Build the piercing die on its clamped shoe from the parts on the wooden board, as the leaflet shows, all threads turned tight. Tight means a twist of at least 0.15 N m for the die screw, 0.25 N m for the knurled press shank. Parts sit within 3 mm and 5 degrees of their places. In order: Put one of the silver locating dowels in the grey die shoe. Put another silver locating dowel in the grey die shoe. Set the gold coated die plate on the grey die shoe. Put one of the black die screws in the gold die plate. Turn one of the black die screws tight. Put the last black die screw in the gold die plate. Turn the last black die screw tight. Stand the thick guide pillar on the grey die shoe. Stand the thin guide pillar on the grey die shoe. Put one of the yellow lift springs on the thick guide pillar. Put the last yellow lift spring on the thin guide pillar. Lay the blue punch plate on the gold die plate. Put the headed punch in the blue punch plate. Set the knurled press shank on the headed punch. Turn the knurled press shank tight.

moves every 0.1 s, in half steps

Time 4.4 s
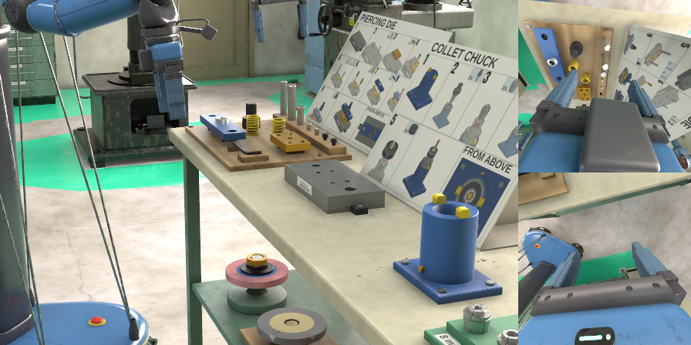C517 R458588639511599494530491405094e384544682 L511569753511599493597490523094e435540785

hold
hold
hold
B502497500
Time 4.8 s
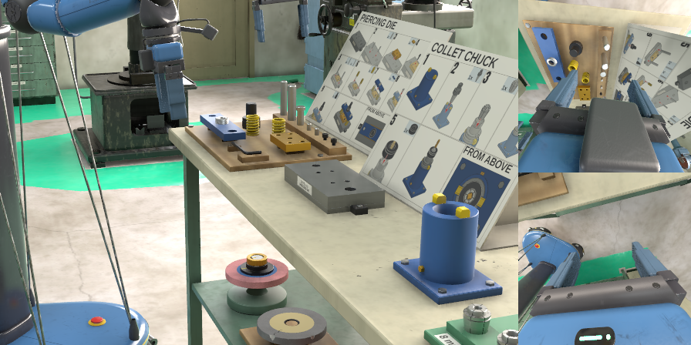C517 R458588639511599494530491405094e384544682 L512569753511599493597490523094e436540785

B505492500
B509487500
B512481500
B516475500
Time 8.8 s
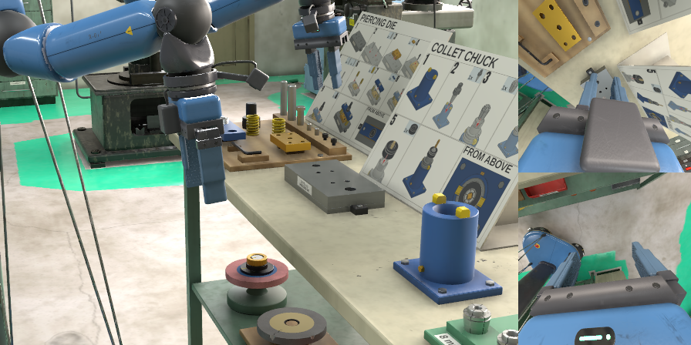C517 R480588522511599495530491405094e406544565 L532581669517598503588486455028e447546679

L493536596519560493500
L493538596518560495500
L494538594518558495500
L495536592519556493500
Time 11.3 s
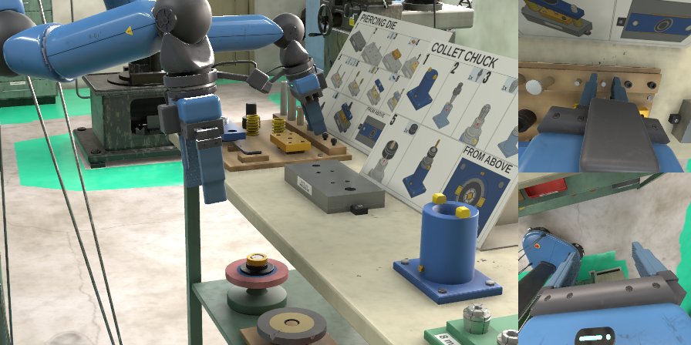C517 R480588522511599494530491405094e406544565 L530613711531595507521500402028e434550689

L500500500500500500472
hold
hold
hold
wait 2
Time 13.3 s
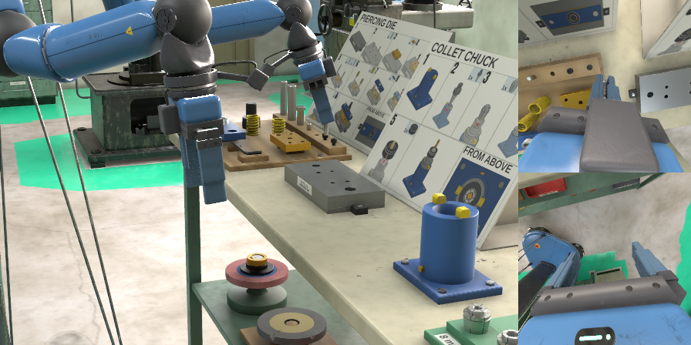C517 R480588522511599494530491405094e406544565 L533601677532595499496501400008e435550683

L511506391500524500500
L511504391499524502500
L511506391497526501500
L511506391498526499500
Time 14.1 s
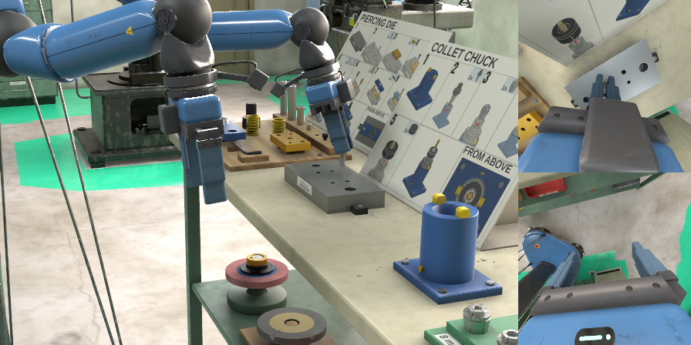C517 R480588522511599494530491405094e406544565 L538604632530595488462501407008e447545670

L506506447500512500500
L503508459500510500500
L501508472
L501508484498504499500
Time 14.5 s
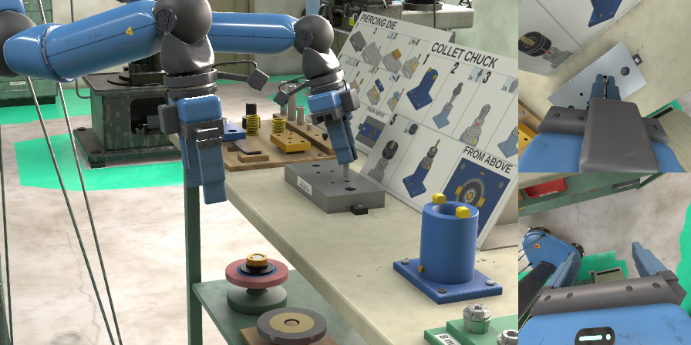C517 R480588522511599494530491405094e406544565 L538606622529595486456501410008e450543666

L502504494
hold
hold
hold
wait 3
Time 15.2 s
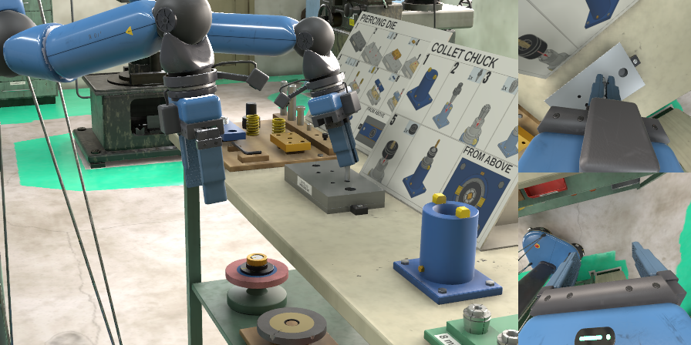C517 R480588522511599494530491405094e406544565 L539606621529595485455500411008e450542666

L500498500496500495500
L500494500493500488500
L499494502493500486500
L499496502493500486500
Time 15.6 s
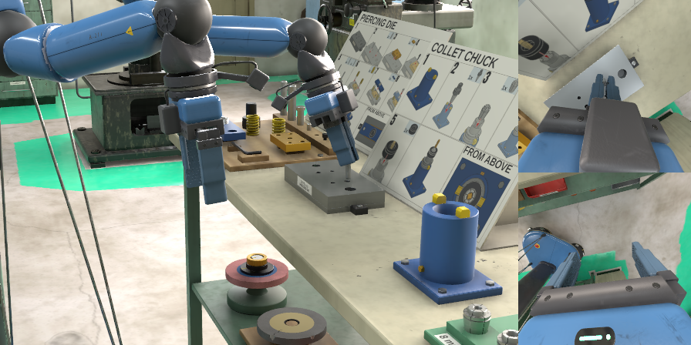C517 R480588522511599494530491405094e406544565 L539606621535592482455500411008e447544668

L499498502495500490500
L499504502497500493500
L500506500
L500506500
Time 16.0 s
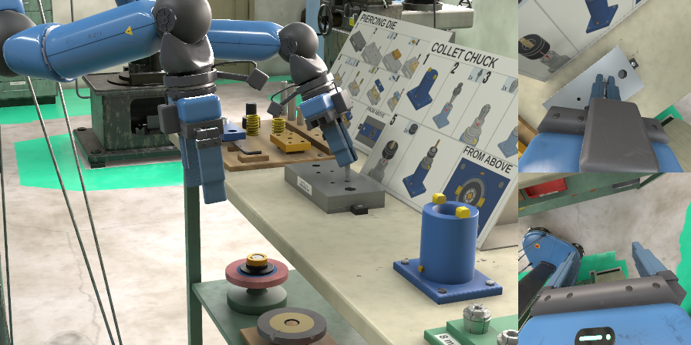C517 R480588522511599494530491405094e406544565 L538606621540589479454500411008e444546669

L500506500
L500506500
L500506500
L500508500
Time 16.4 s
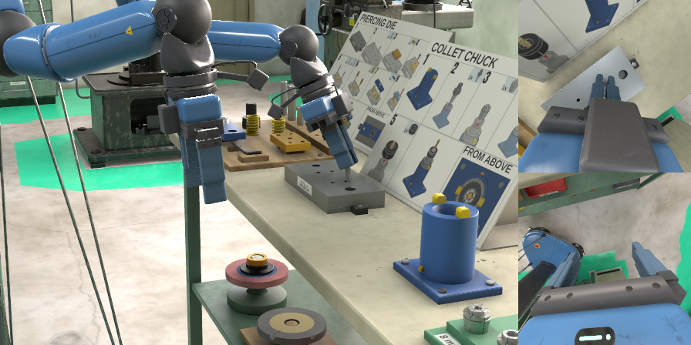C517 R480587522511599494530491405094e406544565 L539607621540589479455500411008e444546669

L500516500
L500522500
L500528500
L499532502
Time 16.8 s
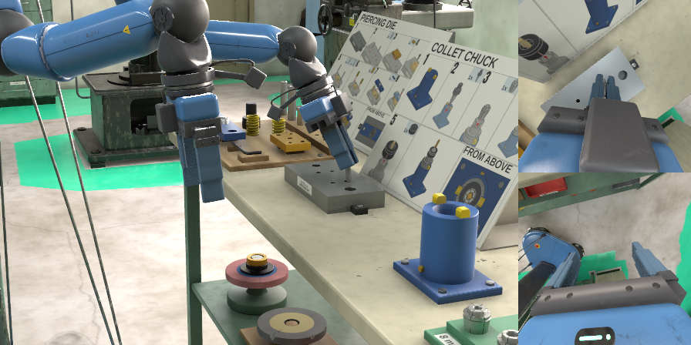C517 R480587522512599494530491405094e406544565 L539607621542588479455500411009e444546669

hold
hold
hold
hold
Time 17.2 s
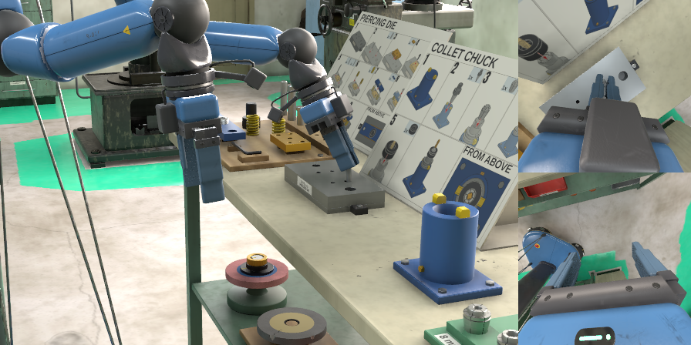C517 R480587522512599494530491405094e406544565 L539608621542588478455500411009e444546669

L496512502
L496496502
L500486500
L501478498
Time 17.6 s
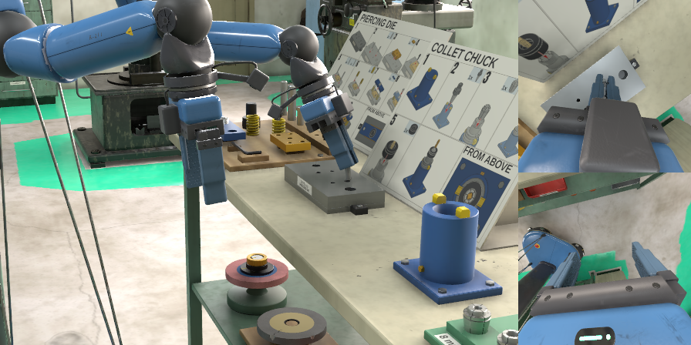C517 R481588522511599494530491405094e406544565 L539607621540589479454500411008e444546669

L497484501
hold
hold
hold
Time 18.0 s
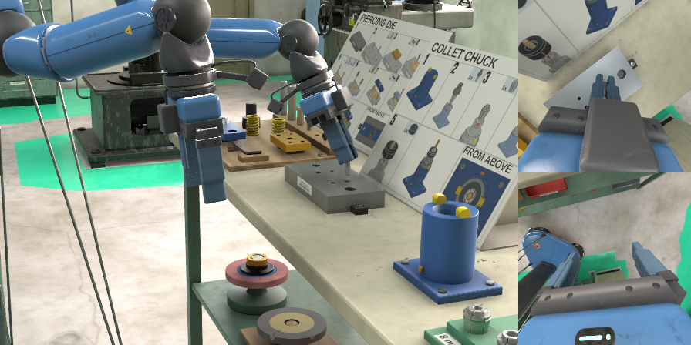C517 R480587522511599494530491405094e406544565 L538605621540589479454500411008e444546669

hold
hold
hold
hold
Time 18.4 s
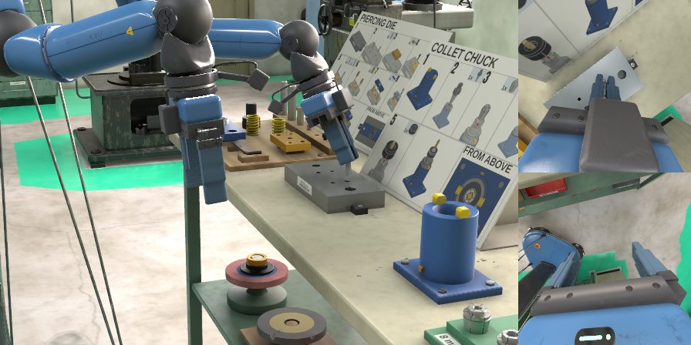C517 R480588522511599494530491405094e406544565 L539605621540589479455500411008e444546669

hold
hold
L500502500503500507500
L500504500509500513500
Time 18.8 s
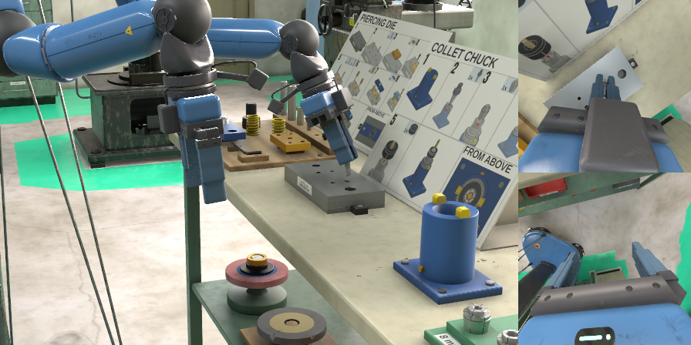C517 R480587522511599494530491405094e406544565 L538605621539590480454500411008e445545669

L497506501509500513500
L497508501503500509500
L497508501
L499506502
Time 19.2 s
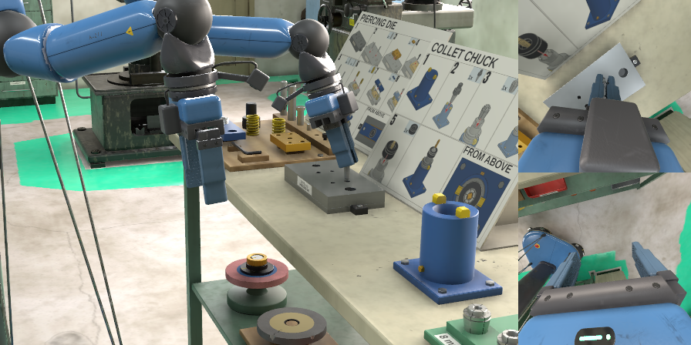C517 R480588522511599494530491405094e406544565 L538607621532593483454500411008e448544667

L500506500
L503504499
L503506499
L500510500
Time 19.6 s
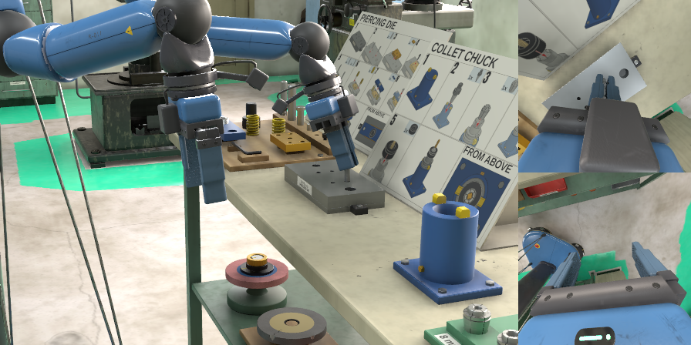C517 R480588522511599494530491405094e406544565 L539608621532593483454500411008e449543667

L497512501
L497514501
L500514500
L500510500
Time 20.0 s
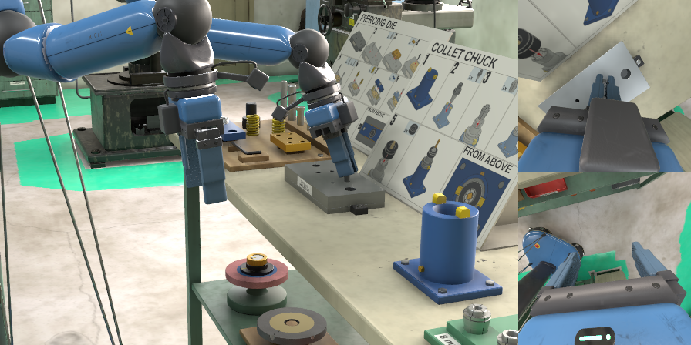C517 R480588522511599494530491405094e406544565 L538611621532593483454500411008e449543667

L500504500
hold
hold
L500500500500500500511
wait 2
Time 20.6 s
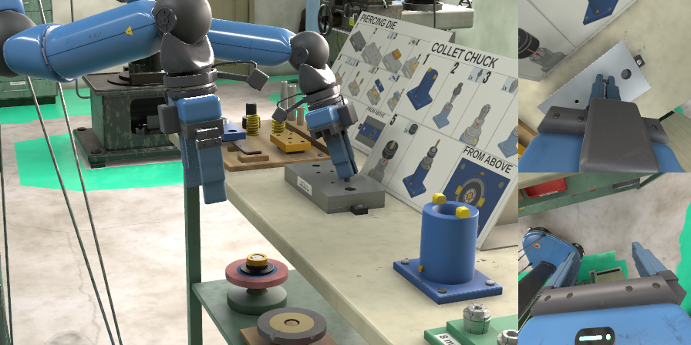C517 R480588522511599494530491405094e406544565 L538612621532593483454500411011e449543666

hold
hold
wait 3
L498478506
L497456515500496500508
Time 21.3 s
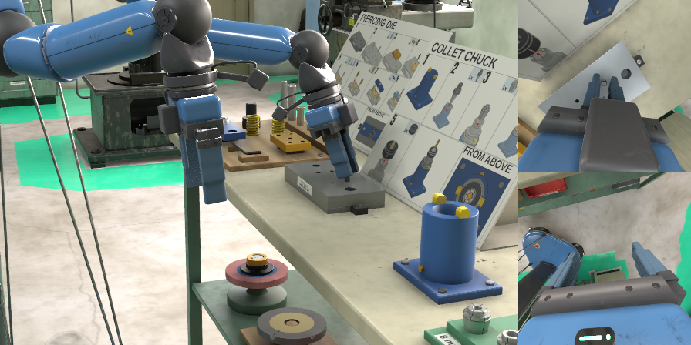C517 R480588522511599494530491405094e406544565 L538610622532593483454500411019e449543667

L494454546502488501500
L490464579502482501500
L487478598499480502500
L488488607499476502500
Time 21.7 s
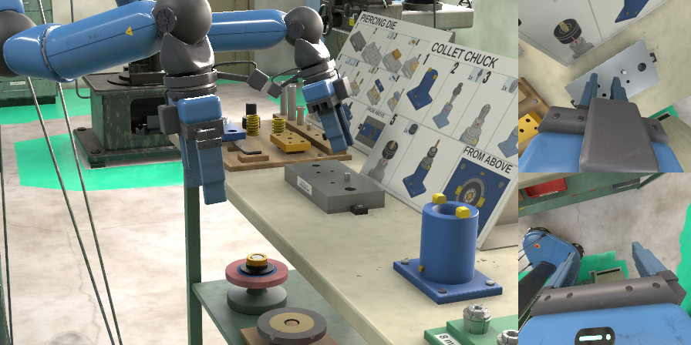C517 R480588522511599495530491405094e406544565 L537602637533593487465500406027e442547673

L487496608502476501500
L486502607502476501500
L487504606502474501500
L487504606502474501500
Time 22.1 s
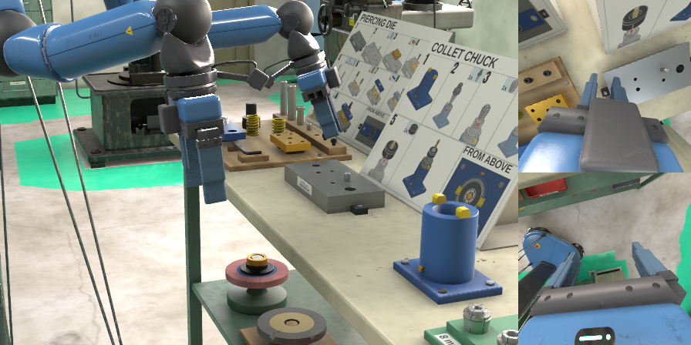C517 R480588522511599495530491405094e406544565 L534602661534594494484500401027e435550680

L486504607501476503500
L487502608501476503500
L487504608502476501500
L486504607502476501500
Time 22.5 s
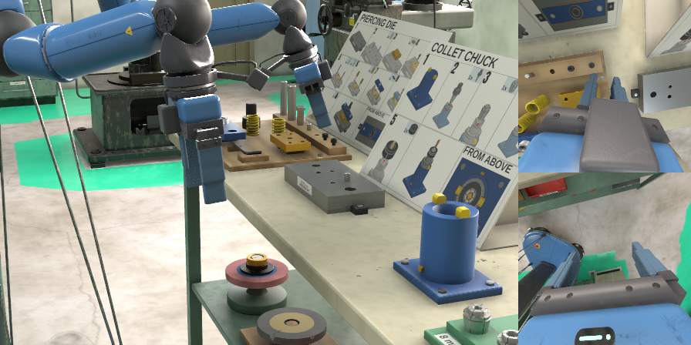C517 R480588522511599495530491405094e406544565 L531603685533594500502499400027e432551685

L487504606502476501500
L488504604502476501500
L487506598502476501500
L488506590500480500500
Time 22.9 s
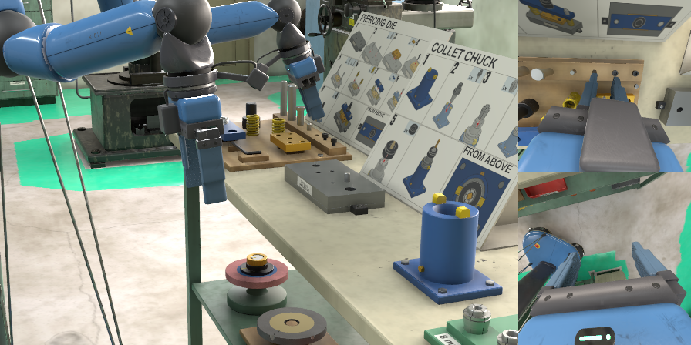C517 R480588522511599495530491405094e406544565 L529604705532594506518500402027e431551688

L490508574500484500500
L492510557502486501500
L494512534502490501500
L497510519
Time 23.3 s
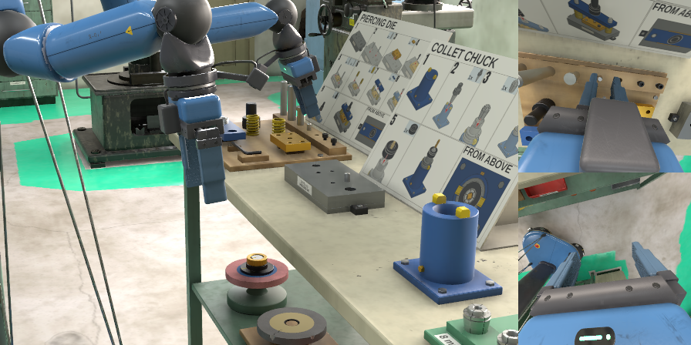C517 R480587522511599494530491405094e406544565 L527606720531595510530500405027e432550691

L499506509
hold
hold
hold
hold
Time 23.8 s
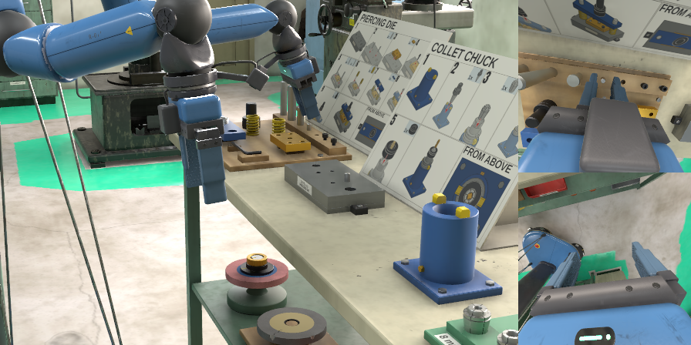C517 R480588522511599494530491405094e406544565 L527607722531595510531500405027e433550691

L500516500
L500532500500498500500
L500530500
L500520500
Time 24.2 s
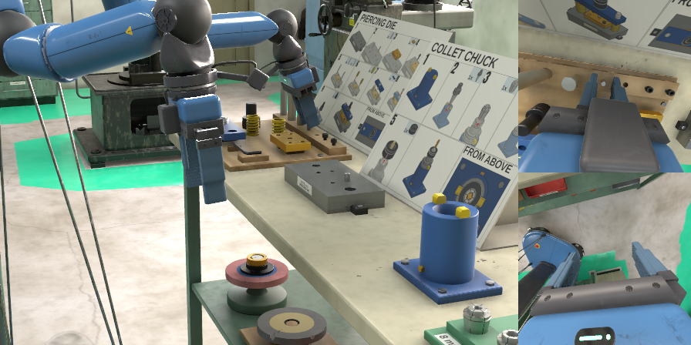C517 R480588522511599494530491405094e406544565 L527613722531595510531500405027e433550691

hold
L498502499
L498500499500500500472
hold
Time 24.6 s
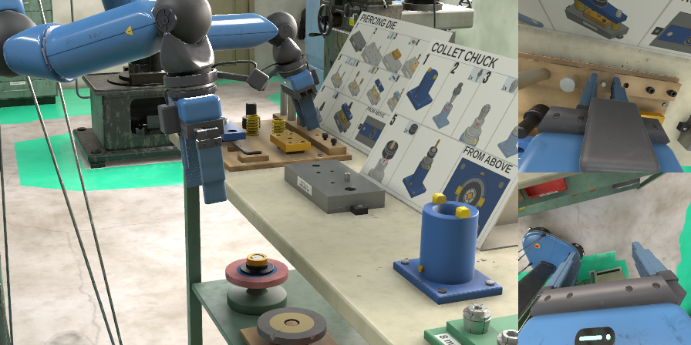C517 R480588522511599494530491405094e406544565 L527613721531595510531500405027e433550691

hold
hold
hold
hold
